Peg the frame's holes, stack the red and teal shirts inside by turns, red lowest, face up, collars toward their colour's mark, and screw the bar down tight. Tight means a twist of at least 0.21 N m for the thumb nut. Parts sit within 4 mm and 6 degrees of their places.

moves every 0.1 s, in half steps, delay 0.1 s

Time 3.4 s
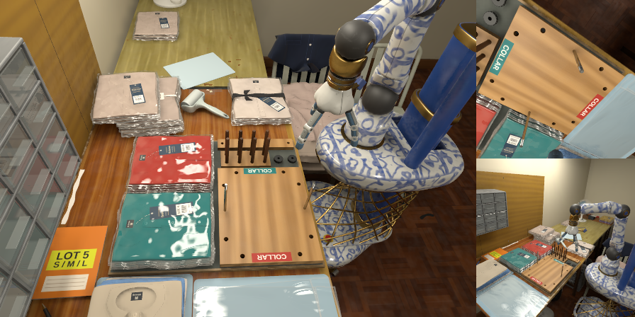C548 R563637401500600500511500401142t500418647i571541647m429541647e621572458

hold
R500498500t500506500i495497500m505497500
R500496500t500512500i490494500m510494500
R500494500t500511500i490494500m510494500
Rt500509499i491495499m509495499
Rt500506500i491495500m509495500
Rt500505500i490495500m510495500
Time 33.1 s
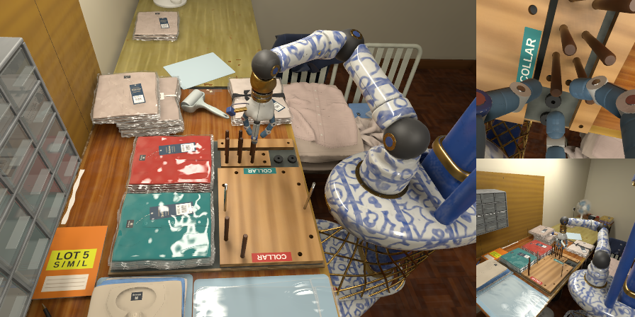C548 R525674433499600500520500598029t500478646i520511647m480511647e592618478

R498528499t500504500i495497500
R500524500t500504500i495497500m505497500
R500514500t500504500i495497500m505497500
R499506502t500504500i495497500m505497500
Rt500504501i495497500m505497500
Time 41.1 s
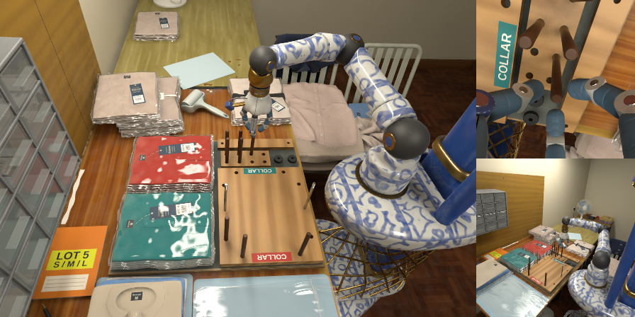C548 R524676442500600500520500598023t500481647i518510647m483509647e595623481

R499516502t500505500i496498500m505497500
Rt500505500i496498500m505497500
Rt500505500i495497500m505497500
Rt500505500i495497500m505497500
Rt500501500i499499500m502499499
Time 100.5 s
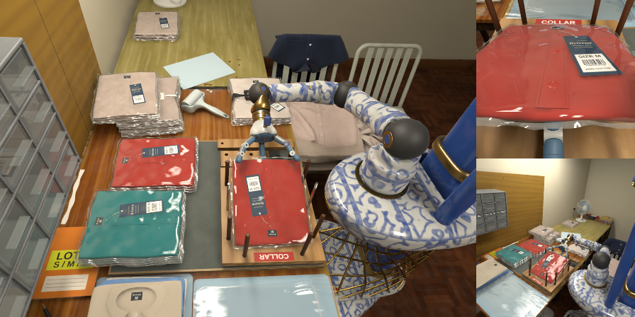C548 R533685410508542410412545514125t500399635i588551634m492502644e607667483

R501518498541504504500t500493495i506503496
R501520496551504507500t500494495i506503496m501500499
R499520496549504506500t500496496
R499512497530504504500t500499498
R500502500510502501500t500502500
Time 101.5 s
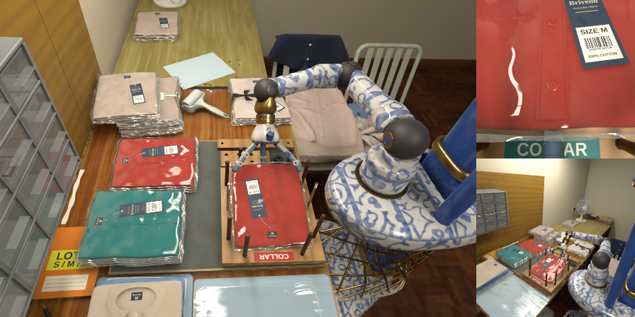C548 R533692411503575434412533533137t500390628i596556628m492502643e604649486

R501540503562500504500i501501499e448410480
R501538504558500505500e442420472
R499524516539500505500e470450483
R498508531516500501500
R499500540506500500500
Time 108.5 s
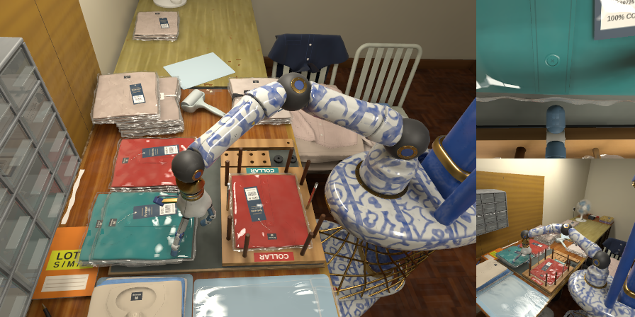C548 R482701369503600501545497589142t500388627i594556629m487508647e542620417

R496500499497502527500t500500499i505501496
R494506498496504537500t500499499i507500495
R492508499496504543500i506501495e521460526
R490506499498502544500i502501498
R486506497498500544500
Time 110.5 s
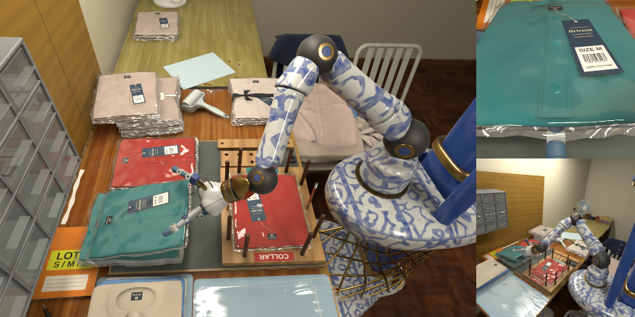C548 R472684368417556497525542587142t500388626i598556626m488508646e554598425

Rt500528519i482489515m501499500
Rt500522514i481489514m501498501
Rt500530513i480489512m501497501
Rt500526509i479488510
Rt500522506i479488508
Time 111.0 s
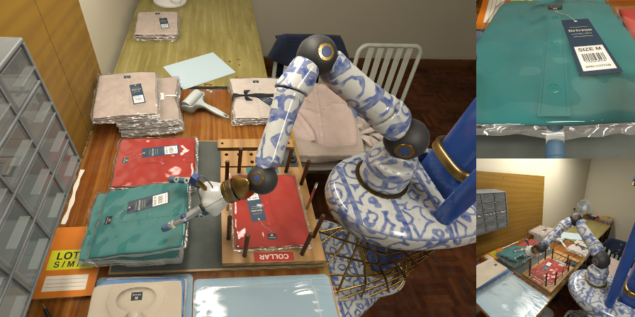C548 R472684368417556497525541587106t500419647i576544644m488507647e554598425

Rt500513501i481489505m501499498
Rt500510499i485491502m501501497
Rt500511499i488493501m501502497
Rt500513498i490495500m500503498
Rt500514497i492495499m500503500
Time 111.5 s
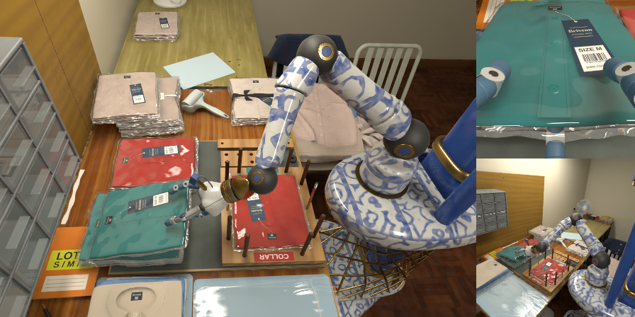C548 R472684368417556497525541587066t500447652i549528652m488506645e554598425

Rt500512495i493496498m500502501
Rt500508496i494496498m500500503
R498492499501500509500t500504498i494497498m501497503
R496482501500500519500i494497497m502494501
R496482501499500516500i494497497m503492500
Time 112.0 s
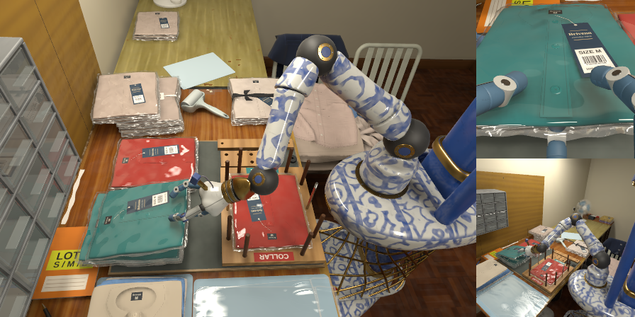C548 R472683368415552498523542588047t500464647i537521650m487509648e554598425

R498490499499500508500i495497497m504492497
R500498500m505495496
Rm501502497
Rm497509499
Rm496513499
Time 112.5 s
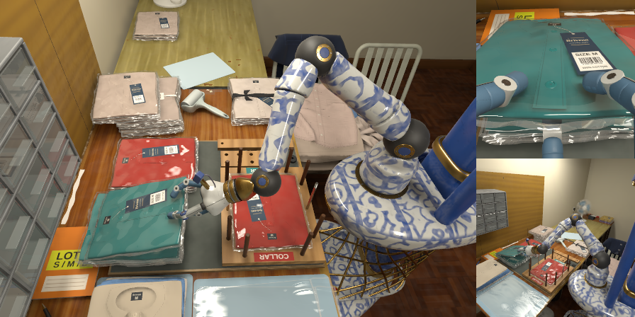C548 R471681368412547497521544587038t500464647i531518646m490502646e553599425

Rt500504500i497498500m500507500
Rm518490489
hold
Rm515489490
Rt500502499i498501500
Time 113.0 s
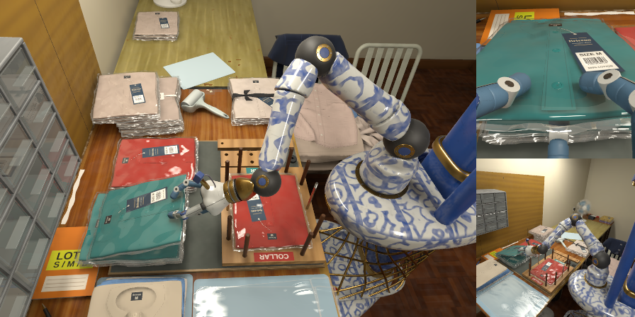C548 R471681368412547497521544587033t500466647i529515646m495506642e553599425

Rt500504499i496502500
Rt500505499i495503501
Rt500507499i494504501
Rt500507498i493504500
Rt500507498i492504499
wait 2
R500454500502500488500e530458500
R501408503502502475500e564414492
R504388501502500471500e578404482
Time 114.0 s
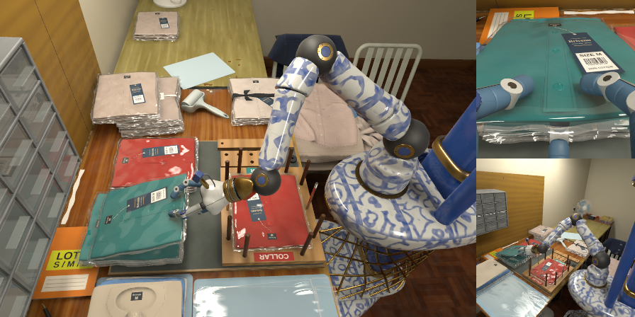C548 R471678368413550498522542588032t500470646i528517647m495507642e556596425

R503388499500500470500e572422480
R501388498500500470500e557446488
R503388499499502472500e534472499
R506388500501502473500
R512390502501504473500
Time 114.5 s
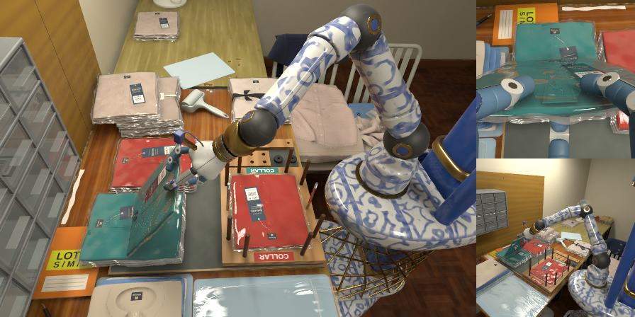C548 R472647368429571499534535587030t500471646i528517648m496507641e572578422

R520388503500508477500
R530388506501514479500
R541390510500522481500
R551398511500530483500
R571422516498548487500
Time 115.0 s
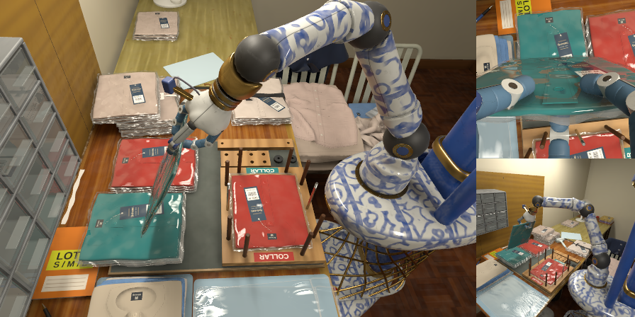C548 R478620369444583503546528584030t500471646i528517648m496507641e575575418

R586450519499564491500
R595476520502572494500
R594494522501574496500
R592500521501576498500
R594502522501576498500
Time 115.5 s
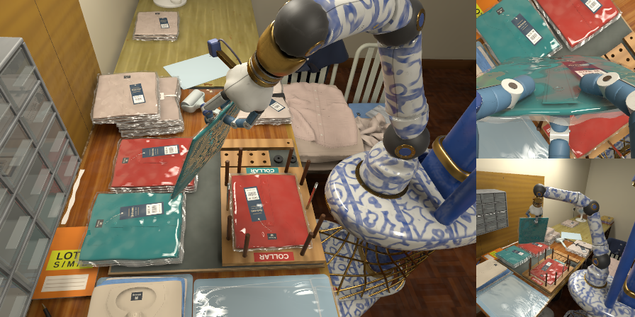C548 R499604373458587525583525549030t500471646i528517648m496507641e586567408

R594502522501574496500
R593502524501576496500
R592502523501576496500
R586500521503570497500
R554500516503546499500
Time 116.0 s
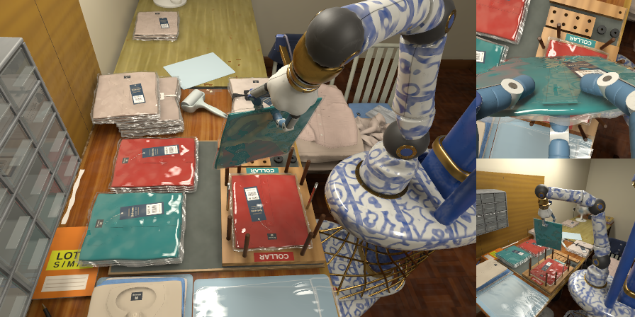C548 R528605378487589545595525479030t500471646i528517648m496507641e596563403

R518500508
hold
hold
hold
hold
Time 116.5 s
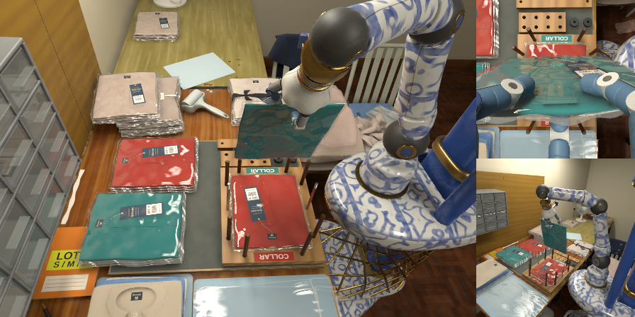C548 R535605380497588547589524461030t500471646i528517648m496507641e598562403

R501500503
hold
hold
hold
R494536523501502498500e504498512
R489574543501504498500
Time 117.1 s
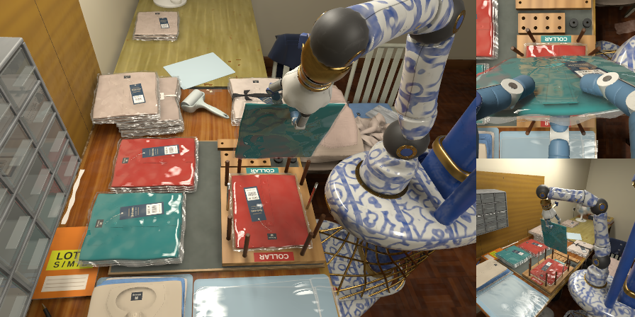C548 R535605381497588547589524460030t500471646i528517648m496507641e599562403

R490596535
R498604512500502500500
R500604506
R499596516500500500500
R497570533502500501500
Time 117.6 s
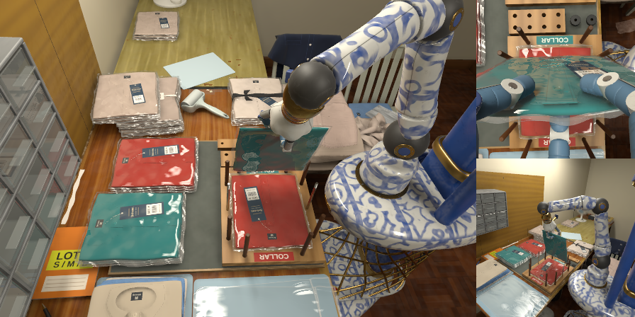C548 R534630387499588548588523458030t500471646i528517648m496507641e598562405

R498546537506500502500
R501538503516500501500
R504542457525500502500
R503548425528498503500
R505552417528500503500e393560448
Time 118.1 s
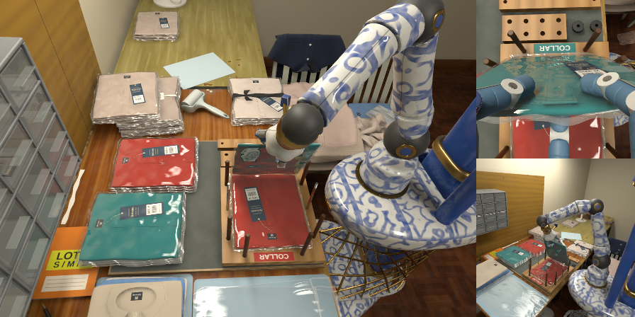C548 R534646389499582557588529461030t500471646i528517648m496507641e589565406

R506560420529500502500e397570431
R507568424529500502500e415574414
R507574430528500503500e445570396
R506580439527498503500e472568385
R504580451525498502500e489566390
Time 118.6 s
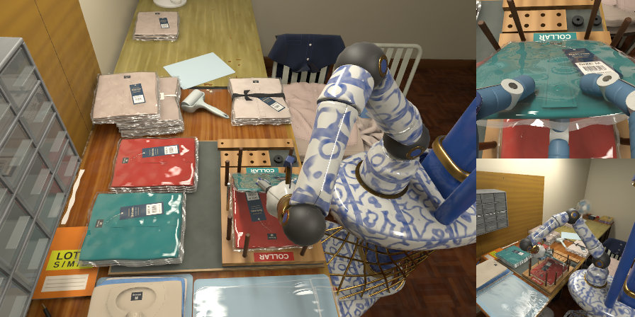C548 R535662368497562578587540471030t500471646i527517648m495507641e565584385

R504574463523500501500e497564404
R503570473520500503500e498564419
R502564482518498502500e502560433
R501540490510498501500e503538461
hold
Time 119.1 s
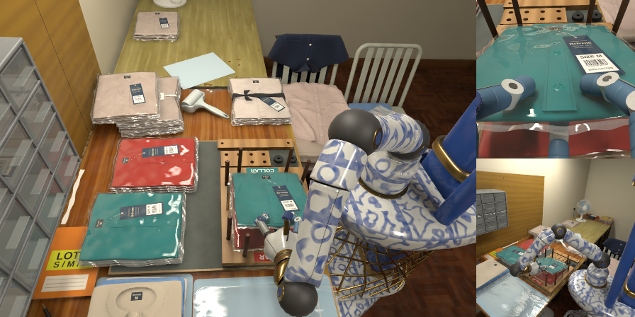C548 R535682359497543590587546481031t500471646i527517648m494507642e563603359

hold
hold
hold
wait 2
R498498499
hold
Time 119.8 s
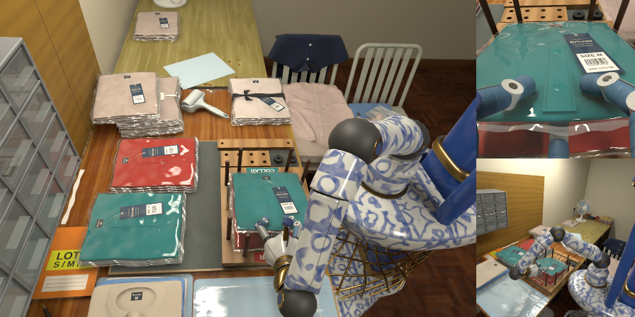C548 R535683359496542591587547482031t500471646i527517647m494507642e563604358

hold
hold
Rt500478501i517510501m501500500
Rt500470502i521512502m501500500
Rt500471501i521512501m500499500
Rt500471496i521512498m499500500
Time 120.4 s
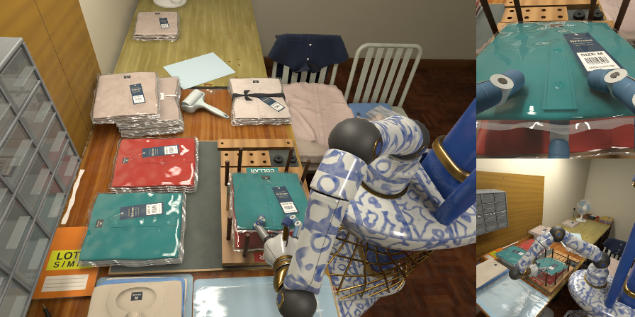C548 R535683359496542591587547482051t500454647i539524649m495508643e563604358

Rt500470492i521512496
Rt500475493i521512495
Rt500483495i521512492m501500500
Rt500489496i520511490
Rt500491497i516509491
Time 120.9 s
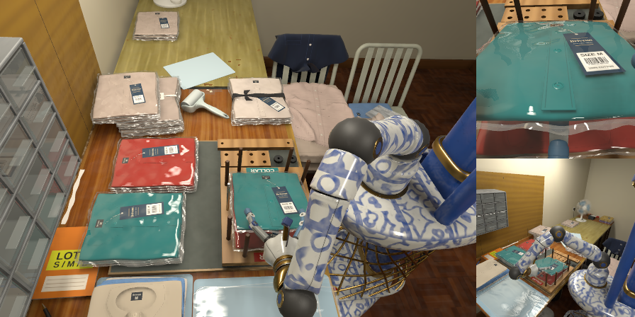C548 R535683359496542591587547482103t500413640i570541644m493508643e563604358

Rt500491497i511507493m501499499
Rt500492497i508505495
Rt500492496i506504496
R502500501496500499500t500492495i505503497
R501508503477500499500t500492495i505503497
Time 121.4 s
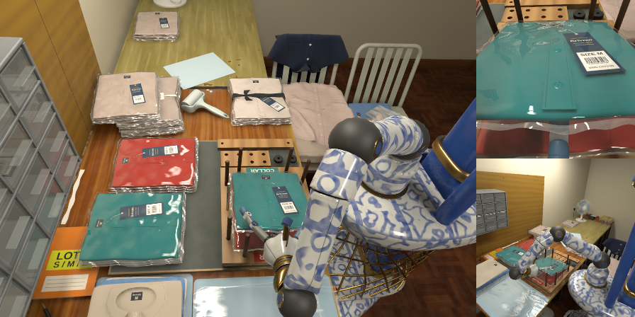C548 R535683359496542591587547482127t500399635i588552634m493508643e563604358

R501516504459498496500t500493495i505503496
R501518504449496495500t500494495i504502496
R499516502451498496500t500497497
R500508500469500498500t500500499
R500502500488500498500t500502501
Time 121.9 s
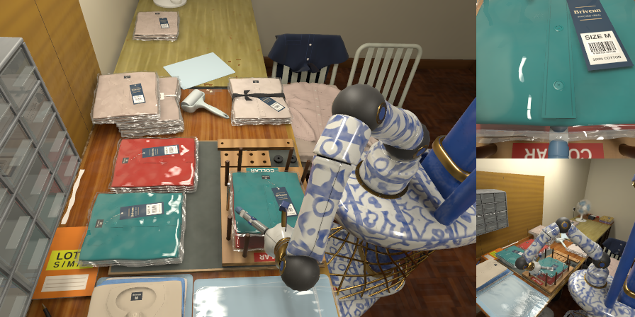C548 R535688359496568574588537471138t500389628i595556629m493508643e564592371

Rt500502501
hold
R500502500496500501500
R501514498475500500500
R501528498451500496500
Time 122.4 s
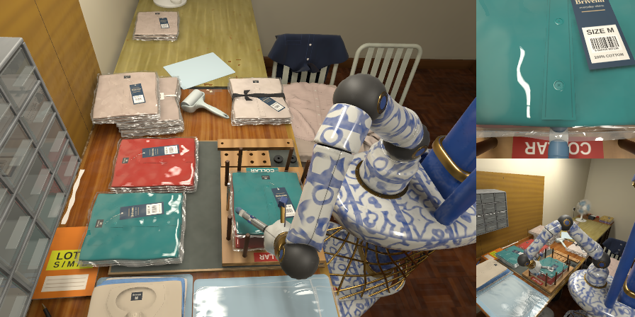C548 R535689358496575566588533467137t500391628i595556628m493508643e564590373

R500534500441500494500
R499534496442500497500
R500520481461500497500
R502506469482500498500
R502502463492500499500
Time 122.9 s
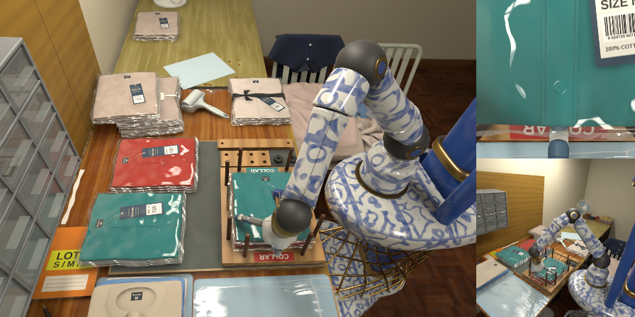C548 R535697355498596527589514457137t500391628i595556628m494508643e566582390

R503496465494500500500
R503474484492500499500
R504450501488500498500t500499499i501500499
R504438512487500500500t500498498i502500499
R502442513490500499500
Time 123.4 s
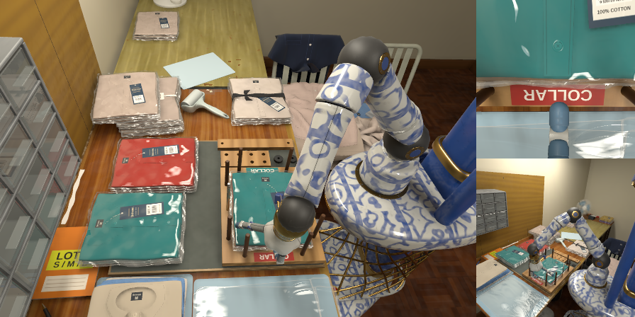C548 R536692349498598519589510456137t500390628i595556628m494507643e568579392

R502464507494500498500
hold
R500500500
hold
R499492502
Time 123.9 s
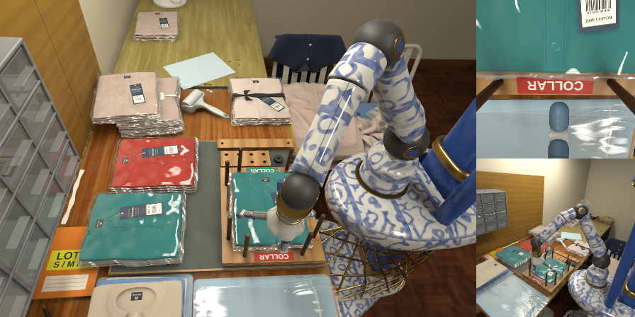C548 R536684351499599514589508455140t500389626i598556627m494507643e574575397

R500456500
R497418501
R490406516500492500500
R476416532500482500500
R452450560500466500500
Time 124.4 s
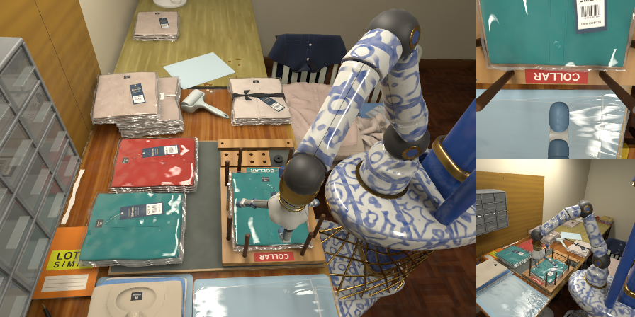C548 R535670352498599514590508457140t500389626i597556627m494507643e581570399

R431484584501452498500e496502547
R421500595501446498500e484510554
R422502598502444501500e486510554
R424502597501444503500
R422502598499444502500
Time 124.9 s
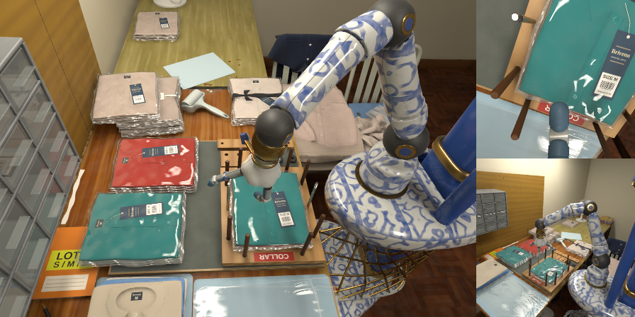C548 R518664374493599512600507499140t500389626i598556627m494507643e582570412

R422502598500444500500
R423502596502444501500
R423502596501444503500
R421502595501444503500
R423502596501444503500
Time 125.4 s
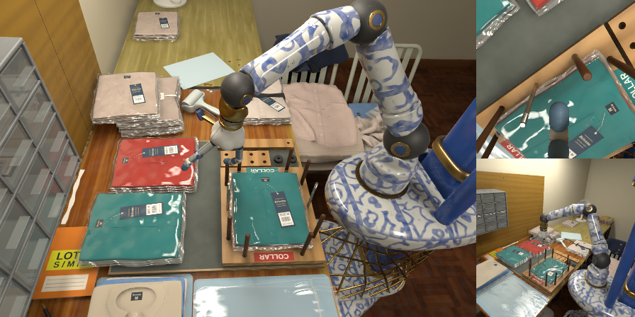C548 R497664401488599507586507550140t500389626i598556627m494507643e575578429

R423504596501444503500
R424510592499446502500
R431524584500450500500
R449552561502464501500
R470578532501480503500
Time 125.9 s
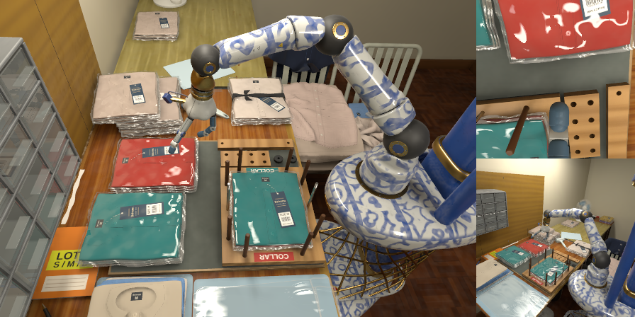C548 R477667426487599500551507586140t500389626i598556627m494507642e565595443

R488590511501492503500
R497586501
R501552498
R501516498
hold
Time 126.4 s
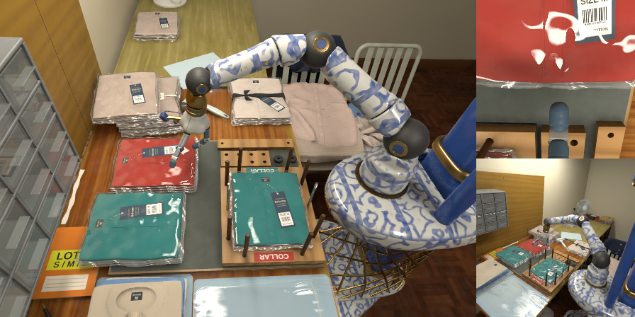C548 R474687431486599499543507590140t500389626i598556627m494507642e560606446

hold
Rm493500504
hold
hold
hold
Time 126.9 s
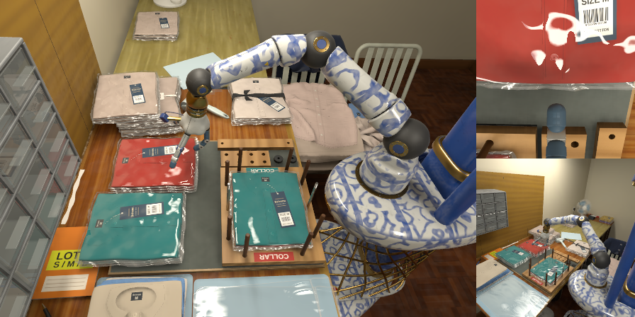C548 R474687431486599499543507590142t500389626i598556627m489507645e560605446

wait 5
R500500500e499510508
Re501526522
Re500538530
Re500544532
Re498552531
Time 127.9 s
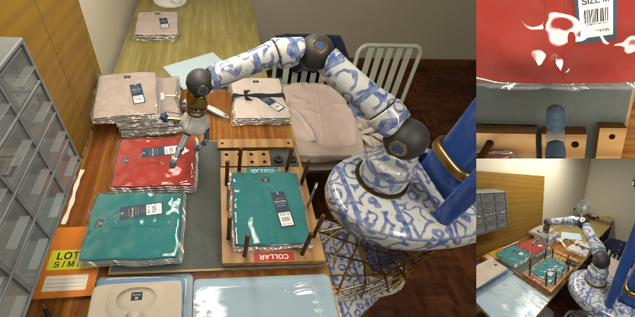C548 R474687431486599499543507590142t500389626i598556627m487507646e560610450

Re498548525
R499500502
Re499512504
hold
hold
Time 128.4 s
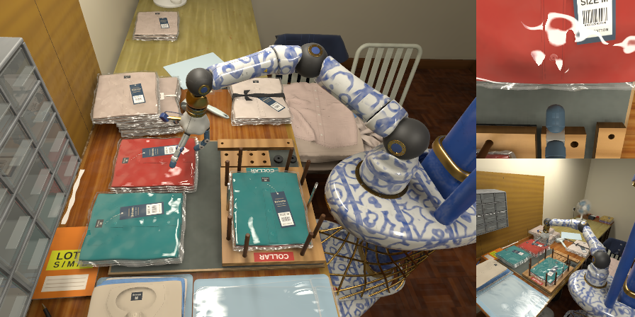C548 R473687431486599499543507590142t500389626i598556627m487507646e560619455

hold
R507528498501500490500
R511556498503500478500
R511566498502502475500
R511560498501502477500
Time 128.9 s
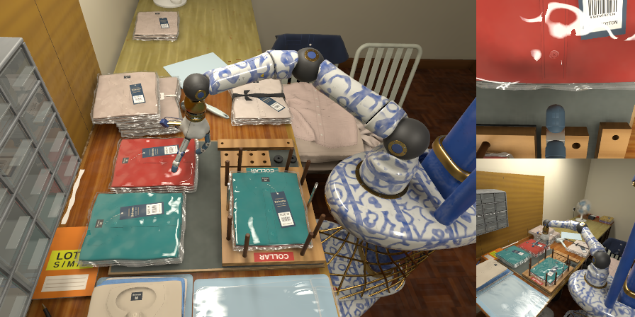C548 R475691431491600500543504590142t500389626i598556627m487507646e557623453

R509546499503500486500
R504532499
R502514501500500500500
Ri498499502
R508504501i496498503
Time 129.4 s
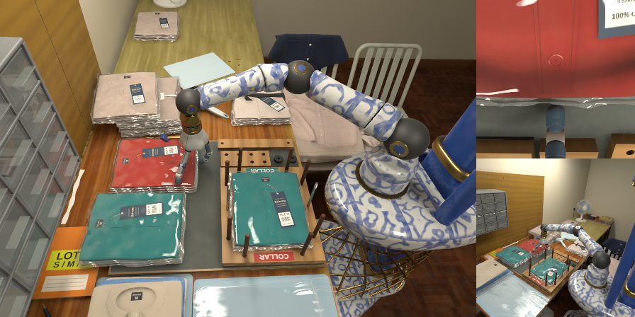C548 R477703430504600501544497590142t500388626i598557626m487507646e552629449

R518504502
R525504502t500501501i494498504
R525504502t500502502
R525504502i497500501
R525504502
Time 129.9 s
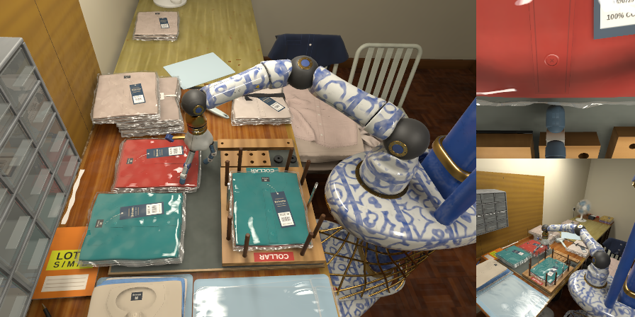C548 R481704431503600502544497590142t500388626i595555629m487507646e555627453

R525504502
R523506501
R514506503
hold
R504506501
